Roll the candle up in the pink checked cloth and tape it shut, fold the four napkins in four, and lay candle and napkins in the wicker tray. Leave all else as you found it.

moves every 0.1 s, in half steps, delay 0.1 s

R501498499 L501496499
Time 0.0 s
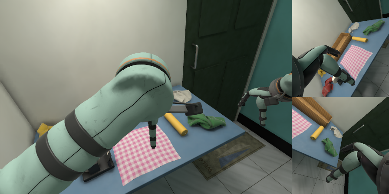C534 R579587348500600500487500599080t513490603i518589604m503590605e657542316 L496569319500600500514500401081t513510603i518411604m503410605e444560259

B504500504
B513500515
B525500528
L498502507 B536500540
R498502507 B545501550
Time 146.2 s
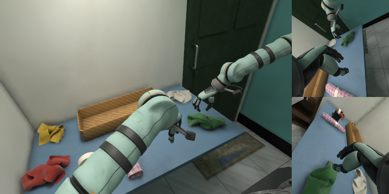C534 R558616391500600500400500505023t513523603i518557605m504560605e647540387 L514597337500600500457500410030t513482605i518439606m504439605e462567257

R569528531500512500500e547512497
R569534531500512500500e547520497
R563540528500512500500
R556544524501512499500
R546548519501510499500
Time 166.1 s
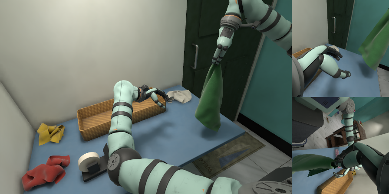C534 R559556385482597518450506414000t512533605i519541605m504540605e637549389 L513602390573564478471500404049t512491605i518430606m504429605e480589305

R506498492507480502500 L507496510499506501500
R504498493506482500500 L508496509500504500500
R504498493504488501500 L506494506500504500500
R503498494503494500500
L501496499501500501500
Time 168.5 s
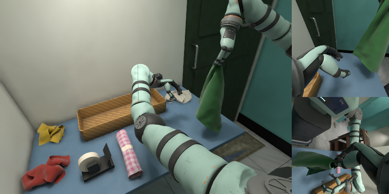C534 R560557384478596519464511407000t512533605i519541605m504540605e636549389 L528600400554575462442500418044t513488605i518432606m504432605e497578326

L535496510507514507500
L535496510507514507500
L537496509507514507500
L540498506507514507500
L542502504508516509500
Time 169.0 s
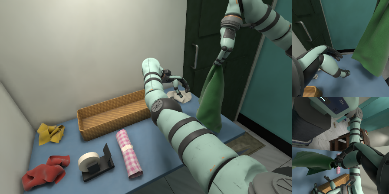C534 R560557384478596519464511407000t512533605i519541605m504540605e636549389 L538601405543580459431500428044t513488605i518432606m504432605e509571334

L541502499508514509500
L537502495506512506500
L530504491504508504500
L524506488
L522510482
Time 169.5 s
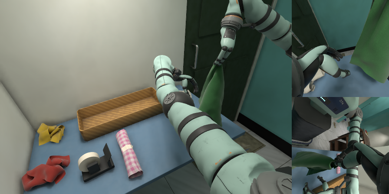C534 R561557384478596519464511407000t512533605i519541605m504540605e636549389 L547603405534585459423499436044t513488605i518432606m504432605e517569337

L522512476
L520514472
L517514472
L515512475
L509508480
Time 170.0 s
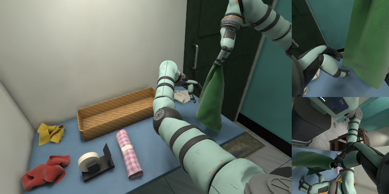C534 R560557384478596519464511407000t512533605i519541605m504540605e636549389 L553607400534585459424500435044t513488605i518432606m504432605e510579333

L504502487
hold
hold
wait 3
L500498494
hold
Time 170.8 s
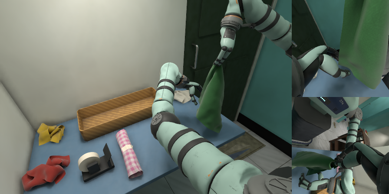C534 R560557384478596519464511407000t512533605i519541605m504540605e636549389 L553608398534585459424500436044t513488605i518432606m504432605e508582331

hold
hold
L500496497t500495500i500505500m500505500
hold
Li500505500m500505500
Lt500496500i500506500m500505500
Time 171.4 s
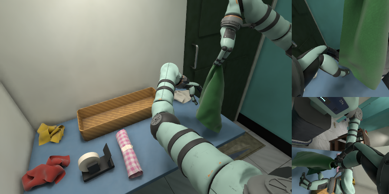C534 R560557384478596519464511407000t512533605i519541605m504540605e636549389 L553608398534585459424500436036t513485605i518436606m504436605e508582331

Lt500496500i500506500m500505500
Lt500496500i500506500m500505500
Lt500495500i500506500m500505500
Lt500495500i500506500m500505500
Lt500495500i500506500m500505500
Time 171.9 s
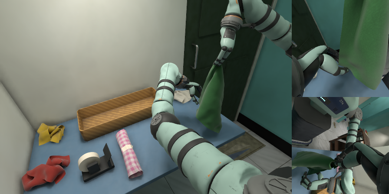C534 R560557384478596519464511407000t512533605i519541605m504540605e636549389 L553608398534585459424500436023t513479605i518445606m504444605e508582331

Lt500495500i500506500m500505500
Lt500495500i500506500m500505500
Lt500495500i500507500m500505500
Lt500495500i500507500m500505500
Lt499494500i500506499m500505500
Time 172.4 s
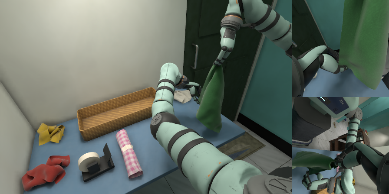C534 R560557384478596519464511407000t512533605i519541605m504540605e636549389 L553608398534585459424500436008t513472605i518453606m504451605e508582331

Lt499494500i500504499m500505500
Lt500494500m500505500
Lt500493500i500505499m500505500
Lt500492499m500506499
Li499502499m500502499
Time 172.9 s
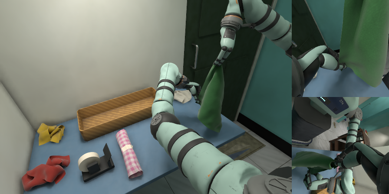C534 R560557384478596519464511407000t512533605i519541605m504540605e636549389 L553608398534585459424500436000t513467606i518457606m504457606e508582331

Lt501486496i499507498m500504498
Lt502476492i498513494m501508496
Lt503472489i498517492m501510495
hold
hold
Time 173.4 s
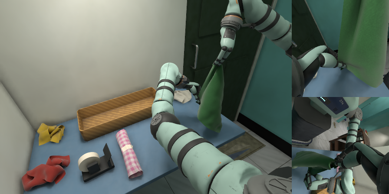C534 R560557384478596519464511407000t512533605i519541605m504540605e636549389 L553608398534585459424500436000t512466606i518457606m506457607e508582331

Lt503473489
hold
hold
hold
hold
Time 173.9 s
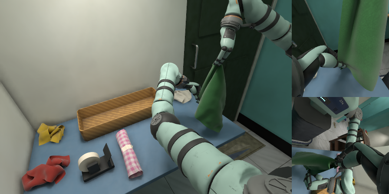C534 R560557384478596519464511407000t512533605i519541605m504540605e636549389 L553608398534585459424500436000t512466606i518457606m507457607e508582331

R501496501499504501500 L493494496504496501500
R501496507497510500500 L485490496506492503500
R503496511496516496500 L476488495507488504500e469498485
R504494516494520497500 L468484495508484506500
R504496521494522497500 L463482494510482507500
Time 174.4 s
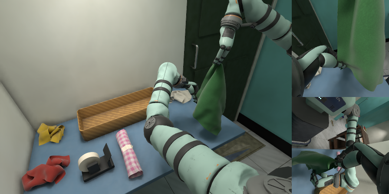C534 R561556386481596519456509411000t512533605i519541605m504540605e637549389 L549607398534587466429501430000t512466606i518457606m507457607e503583328

R505496523494524497500 L463480494510480507500
R507496521494524497500 L463478494510480507500
R508498523494522497500 L463476491508482509500
R508502526493522498500 L463474491507482507500
R509506527493522498500 L462472489507482507500
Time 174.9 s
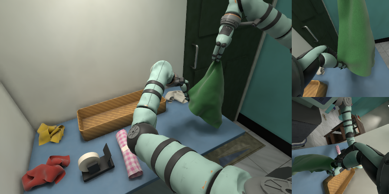C534 R563556393488598516438505422000t513533605i519541605m504540605e640548389 L539602397532593480443503418000t512466606i518457606m507457607e491582321

R509508527493522498500 L462470489508482509500
R510508524494522500500 L463470491507482510500
R507510524494522500500 L466468491506482509500
R505512526494522500500 L469466491507482510500
R502514525494520500500 L469464491507482510500
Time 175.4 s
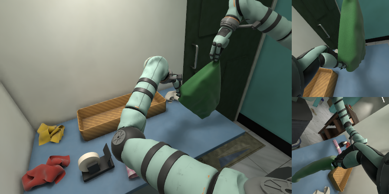C534 R565560401492599511422500437000t513533605i519541605m504540605e643550389 L528594395527596492458504409000t512466606i518457606m507457607e483578314

R502516525494520500500 L470462490505482511500
R502518525493522498500 L472460491505482511500
R500516525493522501500 L473460492505480511500
R497516523493522501500 L477462494504480510500
R494516523493522501500 L479460495504480510500
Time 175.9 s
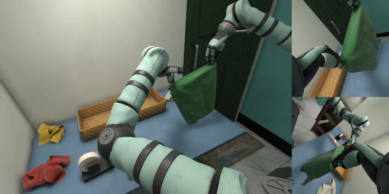C534 R564565409493600506411497454000t513532605i519541605m504540605e645553390 L520584394517599502475506403000t512466606i518457606m507457607e477571309

R491514522494524503500 L479460495504480513500
R491514520494524503500 L480462497504480513500
R491512520494522503500 L482464498504480513500
R490510518494522503500 L486468500504482513500
R491508514496518501500 L489474500503484509500
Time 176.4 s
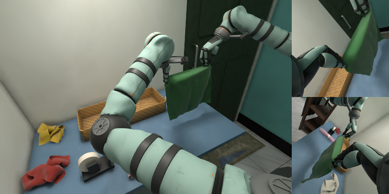C534 R561570415492600500404492475000t513532605i519541605m504540605e645556390 L514574394505600508493508401000t513466606i518457606m507457607e476562308

R496506510499512501500 L492480500501488507500
R500502503500506500500 L494488497
R503498500500502500500
hold
hold
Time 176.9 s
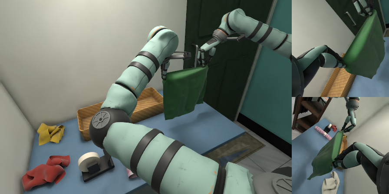C534 R560572417491600498402491483000t513533605i519541605m504540605e644557390 L512571394500600509500509400000t512466606i518457606m507457607e476558309

R503496497
hold
hold
hold
hold
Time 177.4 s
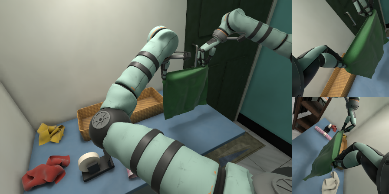C534 R560572417491600499402491483000t513533605i519541605m504540605e644557390 L512571394500600509500509400000t512466606i518457606m507457607e476558309

hold
hold
hold
hold
hold
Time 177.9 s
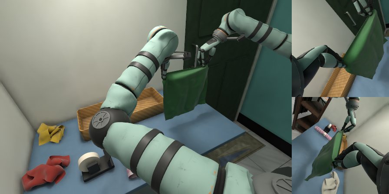C534 R560572417491600499402491483000t513533605i519541605m504540605e644557390 L512571394500600509500509400000t512466606i518457606m507457607e476558309

hold
hold
hold
hold
hold
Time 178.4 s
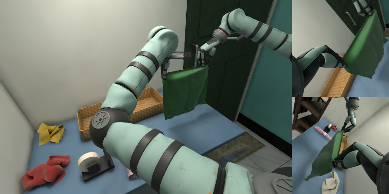C534 R560572417491600499402491483000t513533605i519541605m504540605e644557390 L512571394500600509500509400000t512466606i518457606m507457607e476558309

hold
hold
hold
hold
hold
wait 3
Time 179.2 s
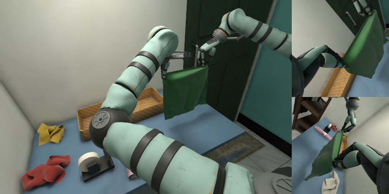C534 R560572417491600499402491483000t513533605i519541605m504540605e644557390 L512571394500600509500509400000t512466606i518457606m507457607e476558309

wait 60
L499498499
R500498506503502500500 L497498506
R494500514506504500500 L491502514503500500500
R490504524507504502500 L487506524506500500500
R487508529508504500500 L484510529
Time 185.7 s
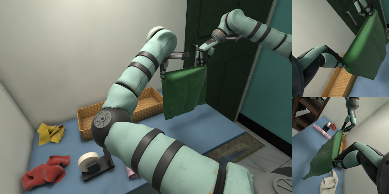C534 R558572419491600501402491484000t513533605i519541605m504540605e643557390 L511572397500599510500510401000t512466606i518457606m507457607e477558310

R485512531508504500500 L484514529504500499500
R487514527508504500500 L487516527506500500500
R490516521506504500500 L488518522
R491520517504504501500 L490520518503502500500
R493526513 L494526514
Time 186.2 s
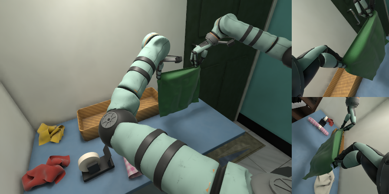C534 R554577427490599506401491488000t513533605i519541605m504540605e637559390 L507577405500599513500513401000t512466606i518457606m507457607e479562313

R494530511 L494532511
R496534507 L494536508
R497536503 L497538503
R500530494 L503534494500500500500
R506526486499500499500 L507528487497500500500
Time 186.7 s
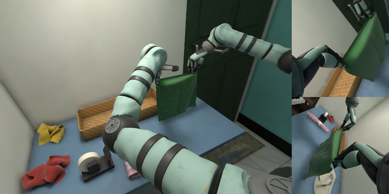C534 R552587430490599507401491488000t513533605i519541605m504540605e635564389 L506586408500599514500514401000t512466606i518457606m507457607e480568313

R512522475497498497500 L512522478496500501500
R515520466494498497500 L516522468494500500500
R516520465494500497500 L516520465494500500500
R516520465494500497500 L515518466494500500500
R515518466 L515518466494502500500
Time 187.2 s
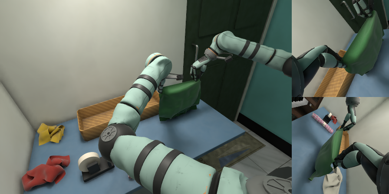C534 R555594423492600504401493488000t513533605i519541605m504540605e641569389 L509593401500600510500510400000t512466606i518457606m507457607e477571310

R513516468496498499500 L515518469494502500500
R515514466494498497500 L515516469494502500500
R515514466 L516516468496502499500
R515516466497498497500 L515514466496502499500
R515514466494498497500 L515514466494502500500
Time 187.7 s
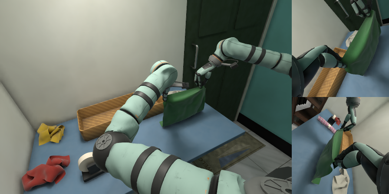C534 R559599414494600501401494488000t513533605i519541605m504540605e648572389 L513599392500600505499505400000t512466606i518457606m507457607e475573305

R515514466 L516514468494502500500
R516514468497498497500 L516514468494502500500
R516514468496498496500 L515514466494502500500
R513514468494498497500 L515514466494504500500
R513514468496498499500 L515514469494504500500
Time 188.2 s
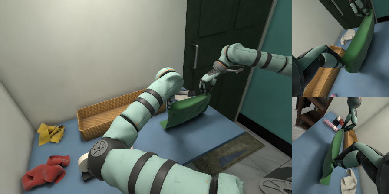C534 R563604405497600497401497486000t513533605i519541605m504540605e654575388 L517604383500600500497500400000t512466606i518457606m507457607e473574302

R515514466496498496500 L515512469494502500500
R515514466496498496500 L516512468494504500500
R515512466494496497500 L516514468494504500500
R516512468494496497500 L515514466492504500500
R516514468494498497500 L515512466492504500500
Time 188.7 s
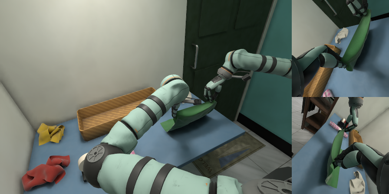C534 R567608396500600493401499484000t513533605i519541605m504540605e659577387 L521608375500600495493495400000t512466606i518457606m507457607e471575299

R515514466494498497500 L516512468494502500500
R515512466494498497500 L516512468493502501500e499508496
R515510466493498498500 L516512468493502501500e500510497
R515512466493500498500 L516512468492500500500
R513510468494500500500 L516510468492500500500
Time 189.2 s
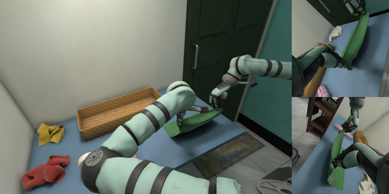C534 R571613387502599487402500483000t513533605i519541605m504540605e663579386 L525613366499599489491489401000t512466606i518457606m507457607e470576297

R513508471494500500500 L515508469492500500500
R512508475496500499500 L512506475493500501500
R507504482496500499500 L509502483
R504500490 L504500490497500500500
hold
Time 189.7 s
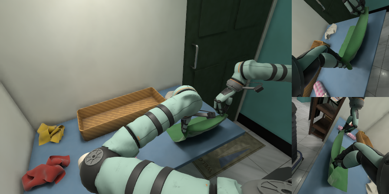C534 R574615380503599483401500483000t513533605i519541605m504540605e667580384 L529615359498599483491483402000t512466606i518457606m507457607e470576296

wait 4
R499498499 L500498500
hold
L501496499
L501496499
hold
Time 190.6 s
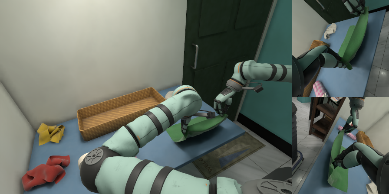C534 R574615380503598483401500483000t513533605i519541605m504540605e667581384 L529615360498598482491482402000t512466606i518457606m507457607e470575296

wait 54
R500498503 L499498504
R497500508497498500500 L496500510497500500500
R494502514496496499500 L494504517
R494504517496496499500 L493506521496498501500
R494506520494498500500 L491506522494498500500
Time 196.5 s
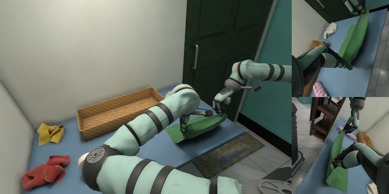C534 R573616382504598481402500481000t513533605i519541605m504539605e665581385 L528616362498598481491481402000t512466606i518457606m507457607e471576298

R493508521494498500500 L491508522494498500500
R494510520494498500500 L491510522493498501500
R494512520496498499500 L493510521493498501500
R494514520494498497500 L493512521493500501500
R494514520494498497500 L493514521493500501500
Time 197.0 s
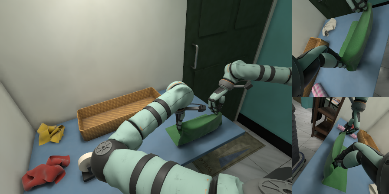C534 R571619388505597475402500479000t513533605i519541605m504539605e660583385 L525619369498597474493474404000t512466606i518457606m507457607e474577303

R493516518496498499500 L494516520493498501500
R494518517496498499500 L493518518493498501500
R494518517494498500500 L494518520494500500500
R495518518497498500500 L494518520494500500500
R495516518497498500500 L491518520493498501500
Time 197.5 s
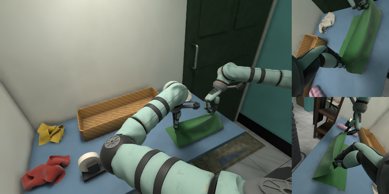C534 R569625394507595470403500477000t513533605i519541605m504539605e654586385 L523625375498594467494467406000t512466606i518457606m507457607e478579308

R493516518496498499500 L493516521494498500500
R494514520496500499500 L493514521496498501500
R494514520497500500500 L493514521496498501500
R494514520497498500500 L494514523
R493514518499498499500 L494512523497500500500
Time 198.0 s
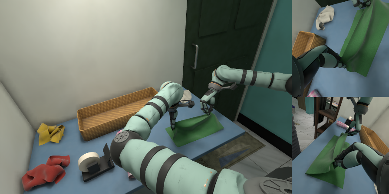C534 R567630400508594466403500475000t513533605i519541605m504540605e648588385 L520630381498592461496461408000t512466606i518457606m507457607e482581313

R493514518499500499500 L493514521496500501500
R495514518499500499500 L494516520
R494514517497500500500 L495516518497498500500
R494516514497500500500 L493516515496498501500
R494518511499500499500 L494518514496500501500
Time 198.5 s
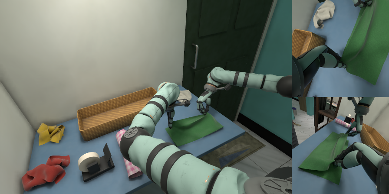C534 R565635406510592463403500474000t513533605i519541605m504539605e639589385 L519635388499590457497457410000t512466606i518457606m507457607e487583317

R496518510499500499500 L496518510494500500500
R497516506 L497516506
R499510501 L499510504499500501500
R501504499500500500500 L499504501
hold
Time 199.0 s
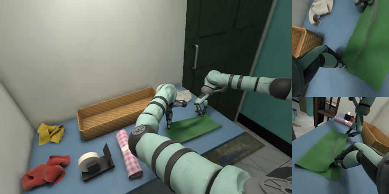C534 R564640409510591461403500474000t513533605i519541605m504539605e632590384 L517640391499588453497453412000t512466606i518457606m507457607e492585321

hold
hold
R500496497
hold
hold
hold
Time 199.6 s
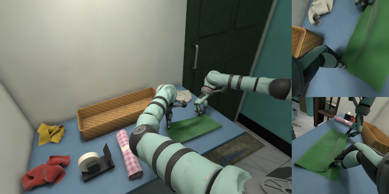C534 R564641409510591461403500474000t513533605i519541605m504539605e632590383 L517641391498588453497453412000t512466606i518457606m507457607e492585321

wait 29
R503498497506498500500
R503500497510498502500 L500498497501500499500
R501502496515496504500 L500500497504500499500
R501504496520494506500 L499502496
R503504494517494506500 L499502496503500500500
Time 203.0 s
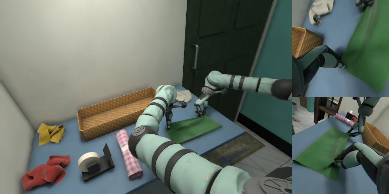C534 R564642409509595470404500471000t513533605i519541605m504540605e635591384 L517641391499589455497455411000t512466606i518457606m507457607e492585320

R503502497510496504500 L500500497503500500500
R503500497506498503500
hold
hold
hold
